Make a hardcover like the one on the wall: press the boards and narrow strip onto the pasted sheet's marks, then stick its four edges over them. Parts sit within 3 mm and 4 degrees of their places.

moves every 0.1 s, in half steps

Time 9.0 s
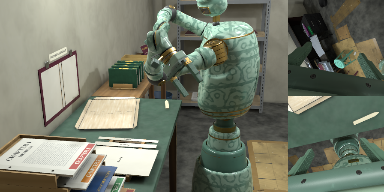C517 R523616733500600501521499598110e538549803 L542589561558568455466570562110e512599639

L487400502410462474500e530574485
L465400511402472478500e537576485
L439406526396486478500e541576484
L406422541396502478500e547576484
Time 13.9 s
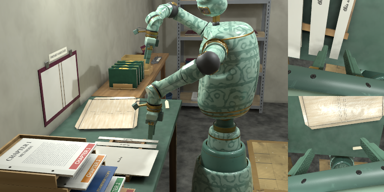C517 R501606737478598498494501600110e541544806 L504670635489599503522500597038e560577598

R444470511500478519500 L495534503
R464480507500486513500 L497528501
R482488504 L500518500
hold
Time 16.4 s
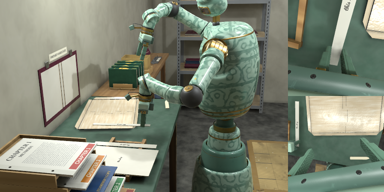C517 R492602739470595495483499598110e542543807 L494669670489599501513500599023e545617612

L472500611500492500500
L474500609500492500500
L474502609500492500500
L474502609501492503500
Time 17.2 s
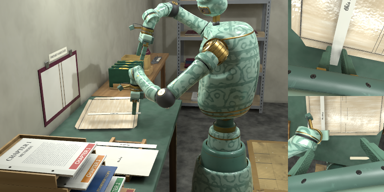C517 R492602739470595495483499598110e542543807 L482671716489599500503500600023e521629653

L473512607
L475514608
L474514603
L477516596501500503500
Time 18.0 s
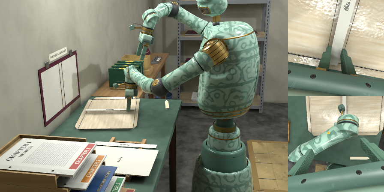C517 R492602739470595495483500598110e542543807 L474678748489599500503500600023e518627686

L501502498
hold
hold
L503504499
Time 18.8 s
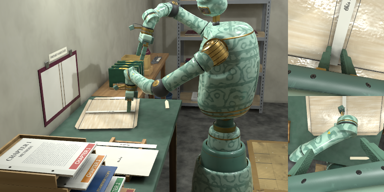C517 R492602739470595495483500598110e542543807 L475681748489599501503499600023e519628686

L501506498
L500504500
L500502500500500500513
hold
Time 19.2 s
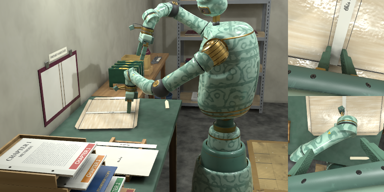C517 R492602739470595495483500598110e542543807 L475682748490599501503499600036e519628686

hold
hold
L500498500
L500484500
L500472500
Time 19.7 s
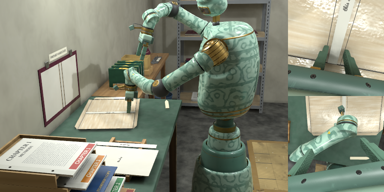C517 R492602739470595495483500598110e542543807 L474681748490599501503499600036e519628686

L502476501
hold
L502498501
hold
L498498499500500500495
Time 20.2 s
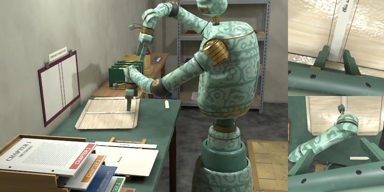C517 R492602739470595495483500598110e542543807 L475678748490599501503499600036e518627686

L485498499498500506500
L466498501500500513487
L436498502501500523500
L409498501500500532489
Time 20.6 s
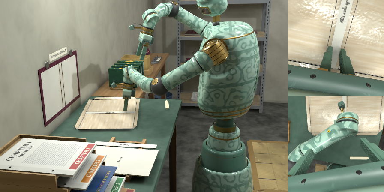C517 R492602739470595495483500598110e542543807 L470678748484599501503500600018e517626687

L394496503501500536500
L396496503503500537495
L424504500501500530500
L458514501501502517500
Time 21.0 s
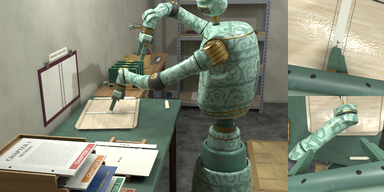C517 R492602739470595495483500598110e542543807 L448678748459591501503500600000e516621692

L481518500501502509500
L494516500
hold
L503508499
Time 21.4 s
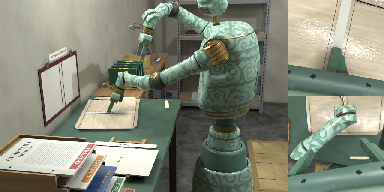C517 R493601739470595495483500598110e542543807 L445681749456590502504500600000e516621693

hold
hold
R500500500 L504486495498500499500
L509468484496500501510
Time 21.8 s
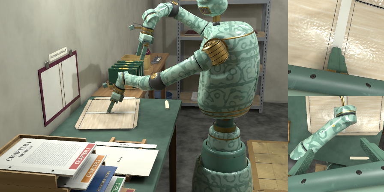C517 R493602739470595495483500598110e541543807 L445681748456590502504500600000e516622693

L519460456487504506508
L534468423478508510500
L544474401470510513500e502524404
L546478393466510514511e508520401
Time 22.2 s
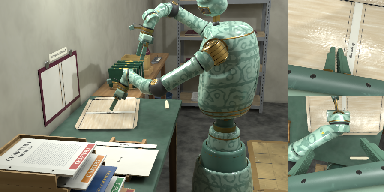C517 R492602739470595495483500598110e542543807 L451673735449586492508514599006e516626677

L549480390466510514500e514518406
L549480390466510514506e520516408
L550478388466510514500e524510409
L547478389464510513505e528506410
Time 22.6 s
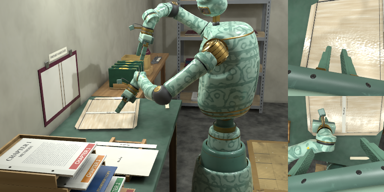C517 R492602739470595495483500598110e541544807 L462668712439576477513538592023e520629657

L547478389463512515500e532500411
L549478392465512516506e535494413
L549476390465510516500e540488412
L549476390466510514506e542480413
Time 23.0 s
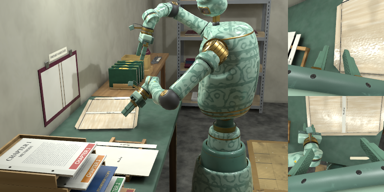C517 R492602739470595495483500598110e542544807 L470664693430564467515557580034e527628638

L549476392466510514500e544472413
L547476391465510516506e545462414
L547478391468512515500e550448413
L546482393470516513506e556434413
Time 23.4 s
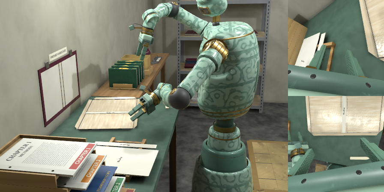C517 R492602739470595495483500598110e541544807 L481659667420545460513578561046e537619620

L544486394473520510500
L542492394477524507507
L541496396480526504500
L541496396482528504507
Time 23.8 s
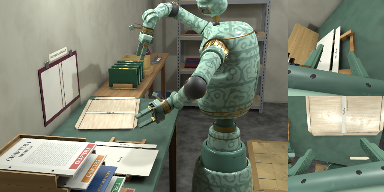C517 R492602739470595495483500598110e541543807 L490657645412534467517588544059e552601603

L540498398484530503500
L538498399484532503506
L540498399484532503500
L542498398483532501507
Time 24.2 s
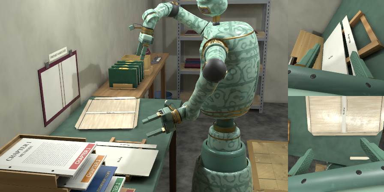C517 R492602739470595495483500598110e542543807 L498657624406529484523593529072e568582596

L542500400483532501500
L540500399482532503507
L540500399484532503500
L542500400484532503506
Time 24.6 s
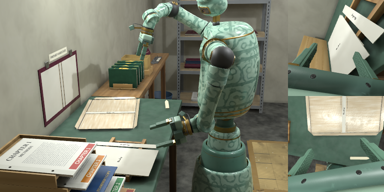C517 R492602739470595495483500598110e542543807 L507657603404527503527596512086e573572596

L540500404484530503500
L536500411485528501500
L528500434489520501500
L518500458493514502500
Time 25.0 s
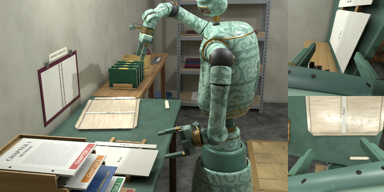C517 R492602739470595495483500598110e542543807 L514657584405527519527596497092e573574596

L509498480
L502498494497502501503
hold
L500498500500498500500
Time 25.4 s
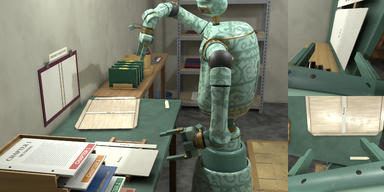C517 R492602739470595495483500598110e541543807 L516657582406526522526597494095e572575596

hold
L500500500
hold
hold
hold
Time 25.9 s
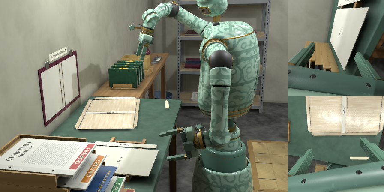C517 R492602739470595495483500598110e541543807 L515657582406526521526596495095e572575596

L491514503502500507500
L479528506504500514500
L473534506505502516500
L471530505503502516500
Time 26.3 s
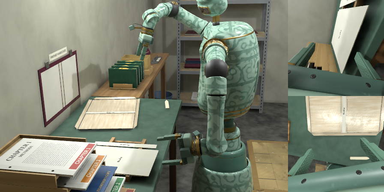C517 R492602739470595495483500598110e541543807 L511663582404517522517599497095e568584596

L470522509501500511500
L470514509
L468506508
L468502508
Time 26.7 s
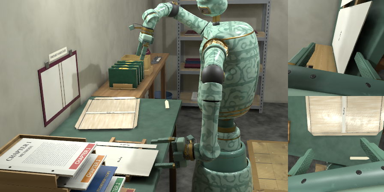C517 R492602739470595495483500598110e541543807 L504666584403514522513599497095e565590597

L470500509502500501500
L472498508
L482498503
hold
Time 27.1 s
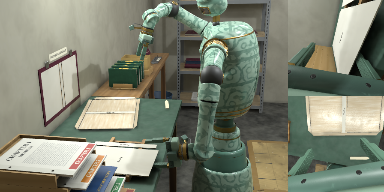C517 R492602739470595495483500598110e541543807 L499666585403513522513599498095e564591597

L500500500
L502500501500500500460
L502498501500500500460
L502498501498500499460
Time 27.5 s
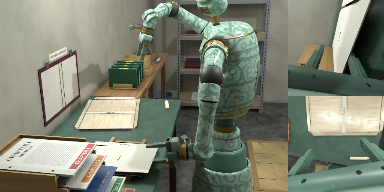C517 R492602739470595495483500598110e541543807 L500666585403514522513599498052e564591597

L500498500497500501460
L500498500499500502462
hold
hold
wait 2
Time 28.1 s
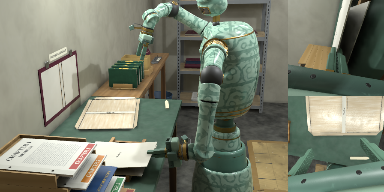C517 R492602739470595495483500598110e541543807 L500666585403513522513599497001e564591597

hold
hold
L501496503
hold
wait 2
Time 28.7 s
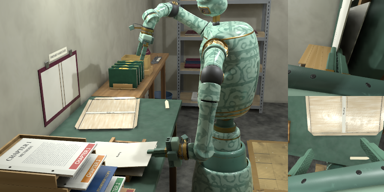C517 R492602739470595495483500598110e541543807 L500665585403514522513599497001e564591597

L501478504
L499458515
L496452537500498500500
L492460561
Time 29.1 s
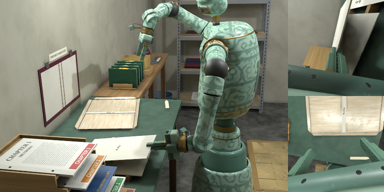C517 R492602739470595495483500598110e541543807 L499659589403514521514599497001e568584596

L485474583500496500500e522470497
L480486599502494501500e515484499
L479494607501494503500e504502499
L479496607499494502500
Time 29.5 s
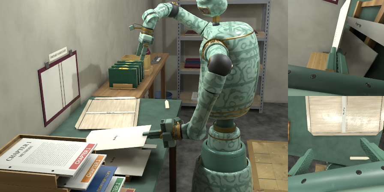C517 R492602739470595495483499598110e541544807 L495656608403514517514599498001e571579595

L479496609500492500500
L479496607500492500500
L479496607500494500500
L477496606499494502500
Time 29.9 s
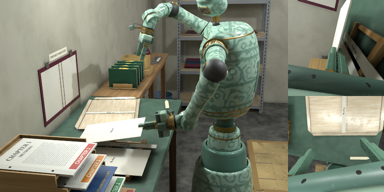C517 R492602739470595495483500598110e542544807 L491655630402515511515599499001e567584596

L479498609499494502500
L481498608501496503500
L483498608502496501500
L486500607500496500500
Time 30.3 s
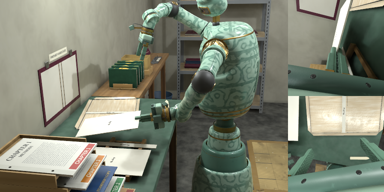C517 R492602739470595495483499598110e542544807 L486655655401515506515599500001e556596600

L489502608501498498500
L493504609501500498500e438570553
L499508611501500498500e437572561
L501508612499500497500e443574570
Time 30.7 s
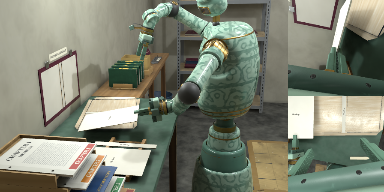C517 R492602739470595495483499598110e542543807 L485656675402517504517599500001e544611610

L501510610499502496500e454574575
L501510610501502496500e461570580
L503510611501502496500e465568587
L502508608501502496500e472562592
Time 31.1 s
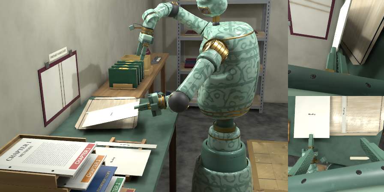C517 R492602739470595495483499598110e542543807 L485659701402521504521598499001e535626627

L498510594501500496500e479550584
L491510577501500498500e482536572
L482510547e485516546
L476510522500502500500e487500521
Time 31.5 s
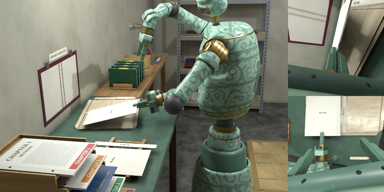C517 R492602739470595495483500598110e541544807 L482662715403523504523597500001e531634642

L484506505e492494506
hold
L501498498
hold
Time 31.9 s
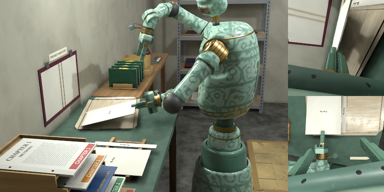C517 R492602739470595495483500598110e542543807 L480662715403523505523597500001e530634642

hold
L492504499
L485508499500498500500
L483510501
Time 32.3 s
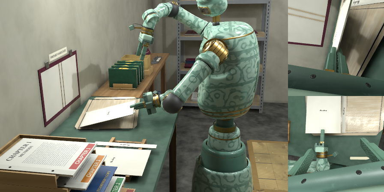C517 R492602739470595495483500598110e541544807 L479663715403524504524597500001e529633643

L487510500
L492510499
L496508501499500502500
hold
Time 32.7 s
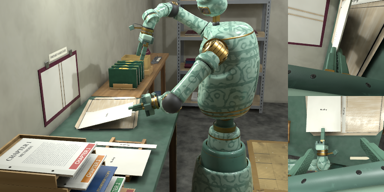C517 R492602739470595495483500598110e541544807 L476666715403524504524597499001e529633643

L500500500500500500535
hold
hold
hold
hold
